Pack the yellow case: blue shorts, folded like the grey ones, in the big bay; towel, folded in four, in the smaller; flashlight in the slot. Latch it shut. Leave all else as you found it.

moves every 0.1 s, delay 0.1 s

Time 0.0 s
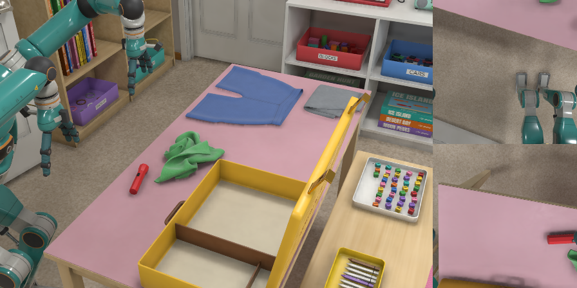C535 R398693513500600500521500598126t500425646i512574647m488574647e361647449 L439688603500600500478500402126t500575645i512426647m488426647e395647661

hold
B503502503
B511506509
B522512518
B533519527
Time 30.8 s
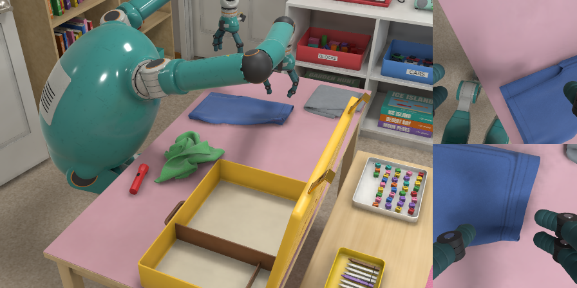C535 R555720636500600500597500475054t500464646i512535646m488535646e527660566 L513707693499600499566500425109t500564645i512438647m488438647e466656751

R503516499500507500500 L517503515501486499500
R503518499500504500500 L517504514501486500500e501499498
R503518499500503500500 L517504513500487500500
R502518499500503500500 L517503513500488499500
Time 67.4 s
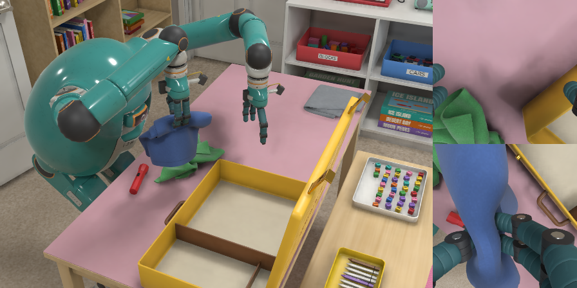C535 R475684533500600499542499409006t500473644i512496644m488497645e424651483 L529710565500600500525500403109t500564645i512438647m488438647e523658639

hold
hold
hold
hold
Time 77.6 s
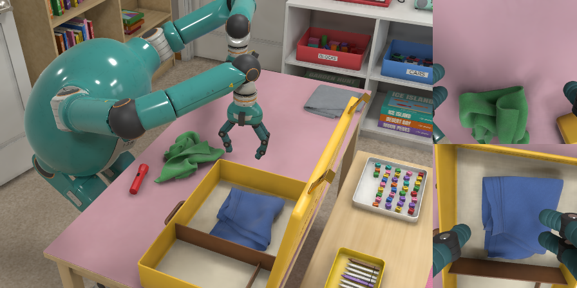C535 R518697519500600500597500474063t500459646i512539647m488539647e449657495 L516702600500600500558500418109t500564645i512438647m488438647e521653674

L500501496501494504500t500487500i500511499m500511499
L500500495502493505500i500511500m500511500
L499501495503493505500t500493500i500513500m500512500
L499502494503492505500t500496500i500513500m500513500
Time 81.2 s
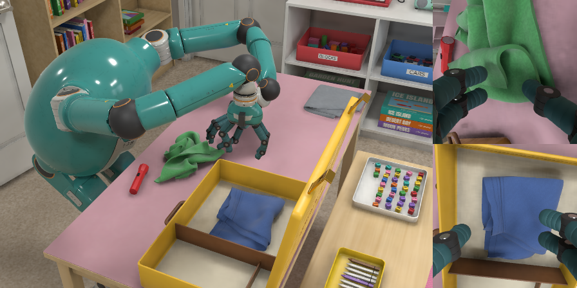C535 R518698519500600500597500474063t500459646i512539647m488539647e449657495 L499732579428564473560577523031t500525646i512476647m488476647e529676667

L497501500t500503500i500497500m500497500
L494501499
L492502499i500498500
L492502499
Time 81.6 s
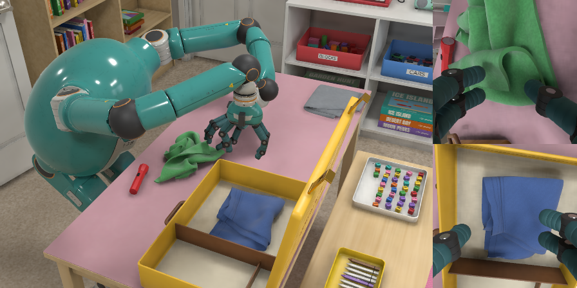C535 R518698519500600500597500474063t500459646i512539647m488539647e449657495 L497732579428564473560577522036t500527646i512474647m488474647e529676667

L491502499
L490501498
L490500497
L490500497
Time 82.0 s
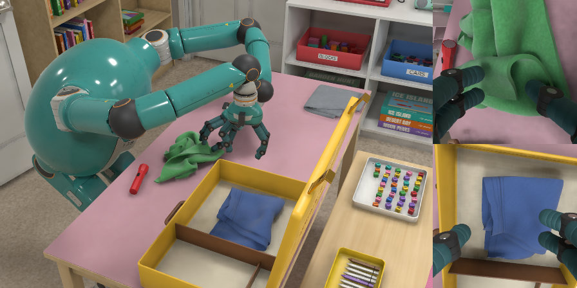C535 R518698519500600500597500474063t500459646i512539647m488539647e449657495 L493733579428564473560577522037t500528646i512474647m488473647e529676666

L491500497e500496496
L491500497
L492500496
L494501497
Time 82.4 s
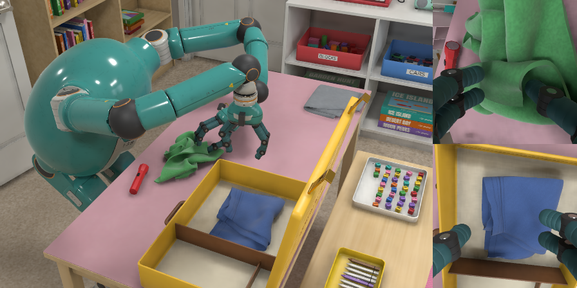C535 R518698519500600500597500474063t500459646i512539647m488539647e449657495 L489733577428564473560576522037t500528646i512474647m488473647e529675665

L497500498
hold
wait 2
Lt500495500i500504500m500505500
Li500505500
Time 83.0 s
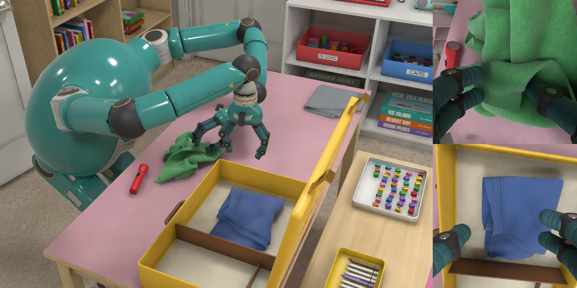C535 R518698519500600500597500474063t500459646i512539647m488539647e449657495 L488733576428564473560576522037t500528646i512474647m488473647e529675664

Lt500495500i500505500m500505500
Lt500495500i500505500m500505500
Lt500495500i500505500m500505500
Lt500495500i500505500m500505500
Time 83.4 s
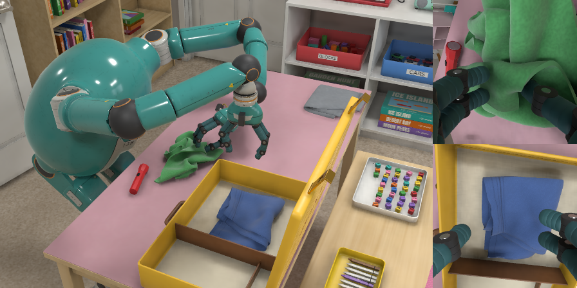C535 R518698519500600500597500474063t500459646i512539647m488539647e449657495 L488733576428564473560577522026t500522646i512479647m488479647e529675664

Lt500495500i500505500m500506500
Lt500495500i500505500m500506500
Lt500495500i500505500m500506500
Lt500495500i500505500m500506500
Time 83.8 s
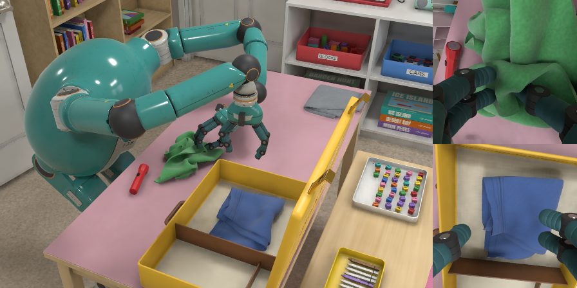C535 R518698519500600500597500474063t500459646i512539647m488539647e449657495 L488733576428564473560577523013t500515646i512485647m488485647e529675664

Lt500495500i500505500m500506500
Lt500495500i500506500m500506500
Lt500494500i500506500m500506500
Lt500494499i500506499m500507499
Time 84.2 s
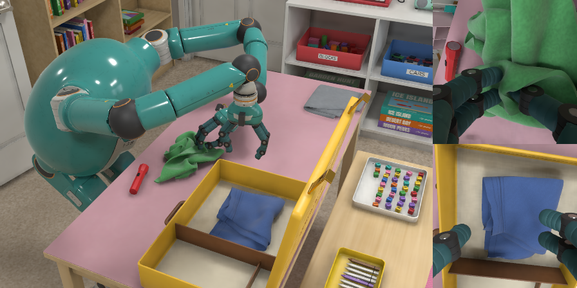C535 R518698519500600500597500474063t500459646i512539647m488539647e449657495 L488733576428564473560577523002t500510646i512491647m488491647e529675664

Lt500493499i500506499m500508498
Lt500498499i500507499m500506498
Lt500496498i500503499
Lt500483491i500513494m500516493
Lt500470483i500521488m500525487
Lt500463474i500528482m500531481
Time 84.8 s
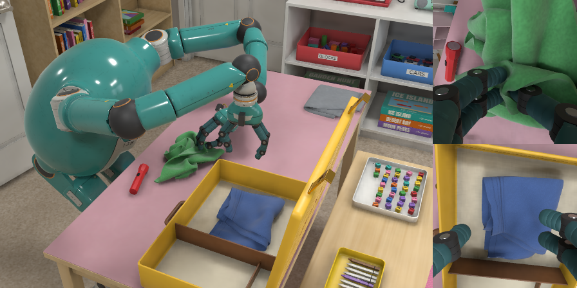C535 R518698519500600500597500474063t500459646i512539647m488539647e449657495 L488733576428564473560577523000t500509647i512494648m488493648e529675664

Li500528483
hold
hold
hold
hold
hold
hold
hold
hold
hold
hold
hold
hold
hold
hold
hold
hold
hold
Lt500465476
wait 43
R495500500500496500500t500503500i500497500m500497500 L500498500
R490500500500492500500t500508499i500494499m500494499 L500496500
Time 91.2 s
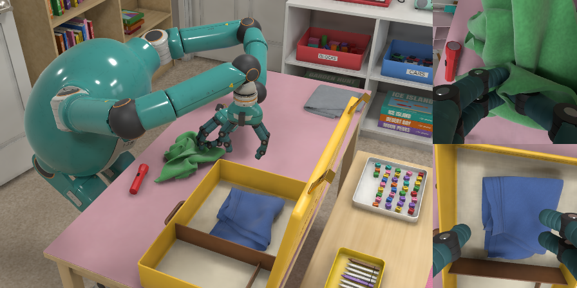C535 R518698519500600500597500475062t500460646i512539647m488539647e449657495 L488733576428564473560577522000t500507646i512496647m488495647e529675664

R488500499500491500500t500503500i500498500m500497500 L500495500500500499500
R487501500500490500500t500510498i500492499m500492499e489498492 L500495500
R486501500500489500500t500498500i500501500m500501500 L500495500501500499500
R486500500500488500500 L501495500
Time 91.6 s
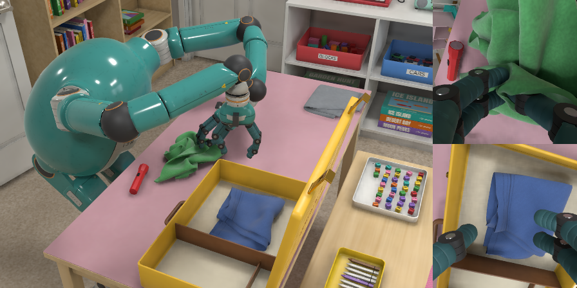C535 R512698519500600500599500489048t500468645i512533646m488533646e445657492 L488731576429565473561576523000t500507646i512496647m488495647e528674664

R485501500501488501500 L501495500500500499500
R485501500501488501500 L501494500500500499500
R485501500500487500500 L501493500
R484500501500486500500 L502493500501501499500
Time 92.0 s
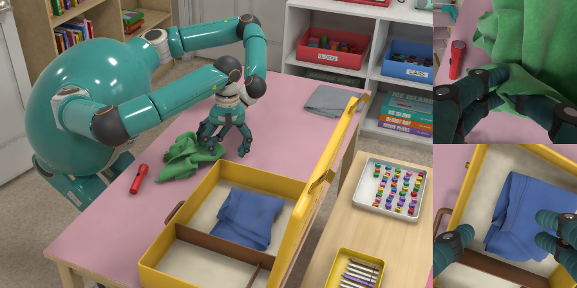C535 R506698519500600500600500507056t500463645i512536646m488536646e440658488 L488728577430566474562575523000t500507646i512496647m488495647e528672664

R483501501500486500500 L502493500
R483501501500486500500 L502494500500500499500
R483501502500486500500 L502494500500500498500
R483501503500485501500 L502493501
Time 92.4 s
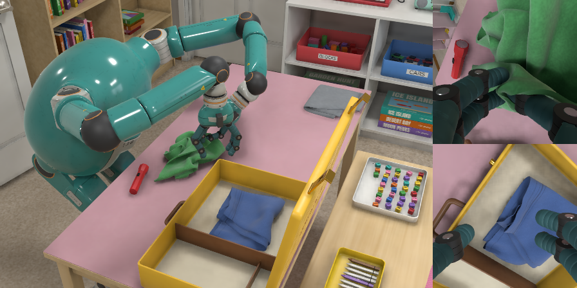C535 R498698520501600500595499531056t500463645i512536646m488536646e434659484 L489725577431568474564573523000t500507646i512496647m488495647e528670664

R483501503500485501500e488499495 L503493501501500499500
R483501504500484500500e487498495 L504493500501500499500
R483501504500484500500 L504493500501500499500
R482502504500484501500 L504492500501499498500
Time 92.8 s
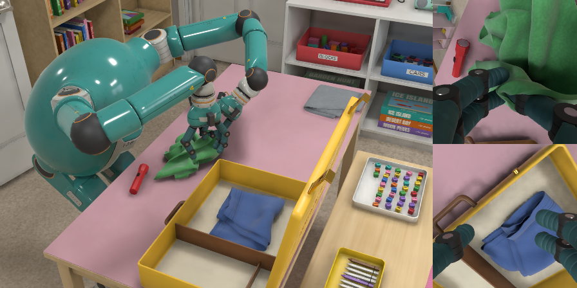C535 R491698521501600500587499550056t500463645i512536646m488536646e430658482 L491723577432569475565572524000t500507646i512496647m488495647e527668665

R482502505500484501500 L505493501
R483501506500484500500 L506493502500499498500
R483502506500484500500 L508493502501499498500
R483503507500484501500 L508492502501499498500
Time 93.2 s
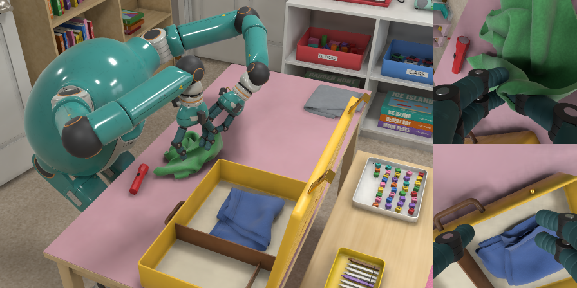C535 R484699523501600500572500569056t500463645i512536646m488536646e425659480 L493720577434571475566570525000t500507646i512496647m488495647e527666665

R483503507501483501500 L509493503501499498500
R483502507500483501500 L510493503501499498500
R483502507500484500500 L511493503501499498500
R484503508500484500500 L511493503
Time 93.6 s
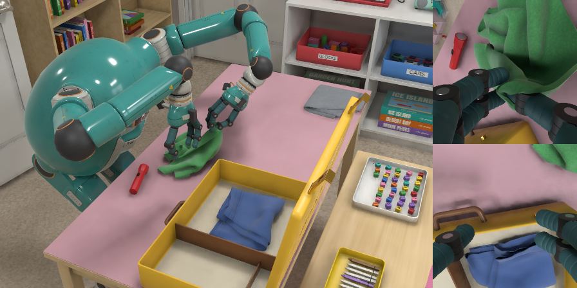C535 R476700526500600500553500585056t500463645i512536646m488536646e421660479 L497717579437573475568568528000t500507646i512496647m488495647e526664667

R484503508500484500500 L511493503500499498500
R485503508500484501500e493498499 L511494503501499498500
R485503508500484501500 L511494503501499498500
R485503508500484500500 L510495503501499498500
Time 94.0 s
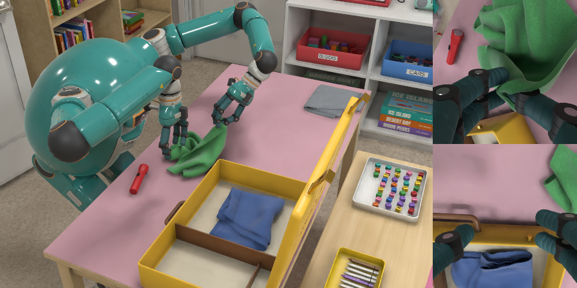C535 R469702530500600500528500596056t500463645i512536646m488536646e417660478 L502714580439575475569566529000t500507646i512496647m488495647e525662668

R486503507501485500500 L510495503501499498500
R486504507501485501500 L510496503501499498500
R487504508500485501500 L510496503
R488504508500486500500 L510496503500499499500
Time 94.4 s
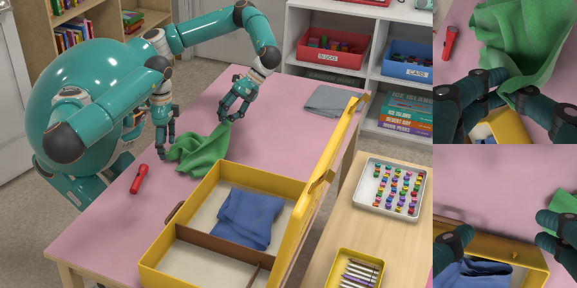C535 R463703532500600500509500600056t500463645i512536646m488536646e415660477 L506712581442577475571564531000t500507646i512496647m488495647e525662669

R488504508500486500500 L509496502501499498500
R488505508500486500500 L509497503
R489505508500487500500 L509497503501500498500
R491505508500488500500 L510498503
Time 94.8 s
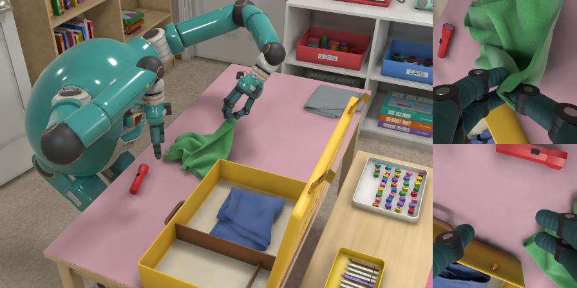C535 R457705536500600500485500599056t500463645i512536646m488536646e414661476 L511710583444579475572562532000t500507646i512496647m488495647e525661669

R491504508500488501500 L509498502500499499500
R491504508500488501500 L509498502501499499500
R492504508500489500500 L509497503501499498500
R492505507500489500500e500497501 L508498503
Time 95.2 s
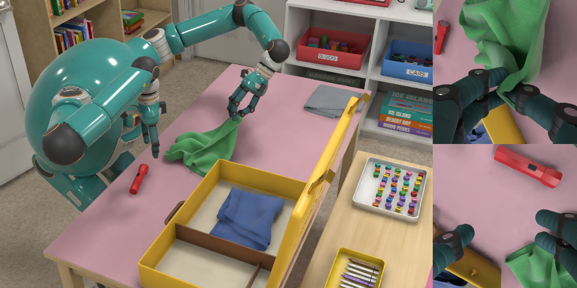C535 R454707539500600500470500595056t500463645i512536646m488536646e415661477 L514709584445580475572560533000t500507646i512496647m488495647e525661670

R493505507500490500500 L507498502
R494504506500492500500 L506499501500499499500
R496502503501495500500 L504500501
hold
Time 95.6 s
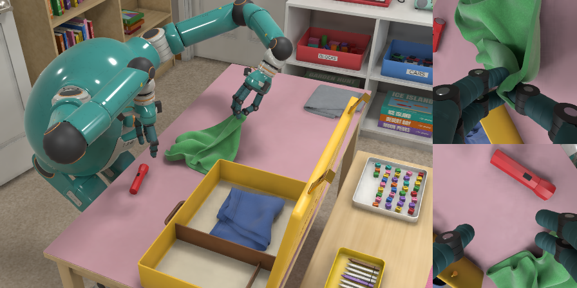C535 R451709542500600500458500591056t500463645i512536646m488536646e416661477 L517709584447581475573559534000t500507646i512496647m488495647e524660670

R500500500
hold
hold
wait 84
R505500500500500499500 L504495500499501498500
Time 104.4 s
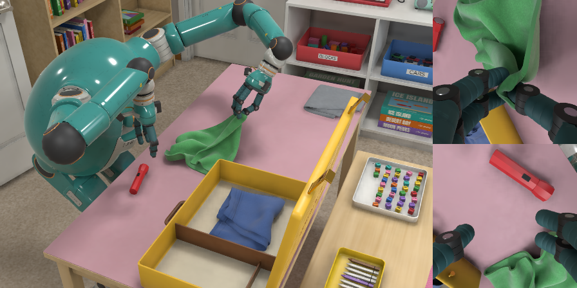C535 R451709542500600500457500590056t500463645i512536646m488536646e415661477 L517709585447581474573559534000t500507646i512496647m488495647e524660670

R510500500501499497500 L507490500497502496500
R514500501502499496500 L510486500496503495500
R516500501502499495500 L511486501496503495500
R517501502503499494500 L512485502495503494500
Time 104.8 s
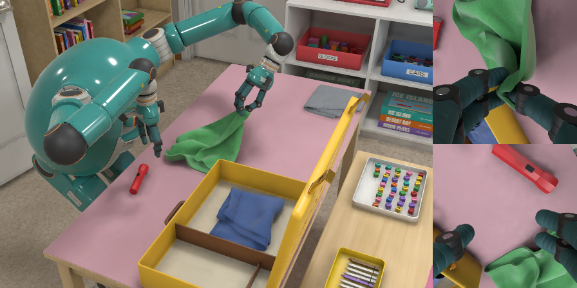C535 R456709542504600502456500590056t500463645i512536646m488536646e416662477 L521704585451583473577556529000t500507646i512496647m488496647e524658671

R518501502503499494500 L512484502494503493500
R518501502502499494500 L512483502494504493500
R519501504503499494500 L512483502494504493500
R520501504503499493500 L512483503495504492500e496492504
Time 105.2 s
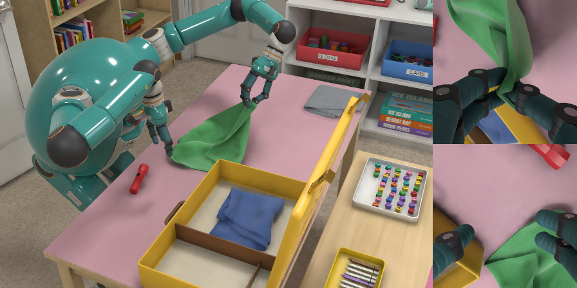C535 R463709543512599506455500589056t500463645i512536646m488536646e417663477 L525699585456584468583551522000t500507646i512496647m488496647e523657673

R520501505503498493500 L512483503495504492500e495491505
R520501506503497493500 L511483503495504491500
R520501507504497494500 L511484504496504490500
R519502508504497494500 L511484504496504490500
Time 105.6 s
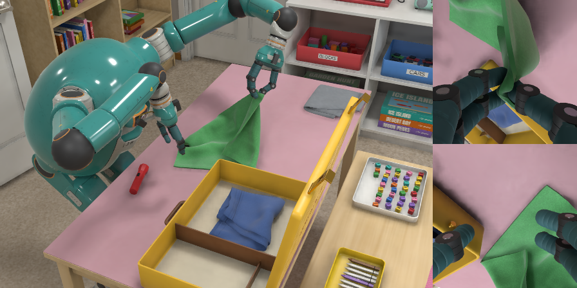C535 R471709546521597511453500588056t500463645i512536646m488536646e420665477 L531691587465586464590542513000t500507646i512496647m488496647e521654675

R519502508503497493500 L510484504496504490500
R518502508503498493500e506502502 L509485505497504491500m500528483
R518502509503498494500 L509486505497504491500
R517502510503497495500 L508488505497504492500
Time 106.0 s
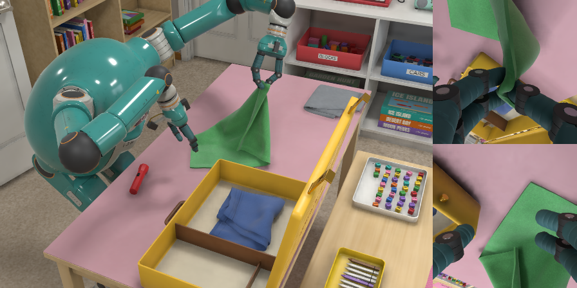C535 R481710550530594518449500586056t500463645i512536646m488536646e424667477 L536684589476589461596528505000t500507646i512496647m488496647e519651677

R515502510503497495500 L507489505497503492500
R513502508503498495500 L506490504497503493500
R511501507502498496500 L505491504498503494500
R507501504501499498500 L503495502
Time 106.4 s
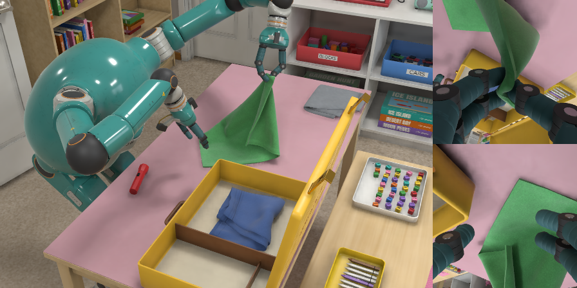C535 R487711554535591522446500584056t500463645i512536646m488536646e427669478 L538680590484589458598518500000t500507646i512496647m488496647e518650679

hold
hold
L500500500
hold
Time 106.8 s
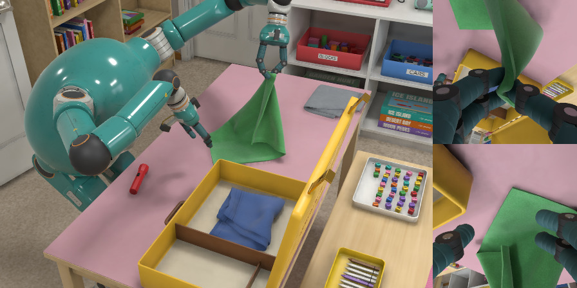C535 R488711555536590523445500584056t500463645i512536646m488536646e428670478 L539679591486590458599515498000t500507646i512496647m488496647e518650680

hold
hold
hold
hold
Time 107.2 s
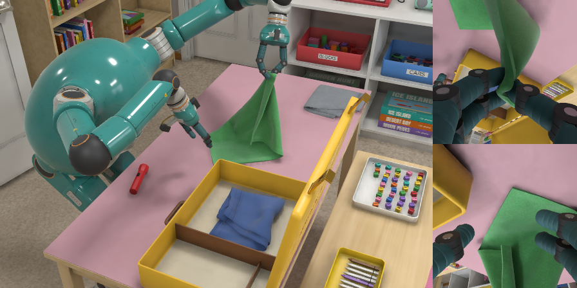C535 R488711555536590523445500584056t500463645i512536646m488536646e428670478 L539679591485590458599515498000t500507646i512496647m488496647e518650680

hold
hold
hold
hold
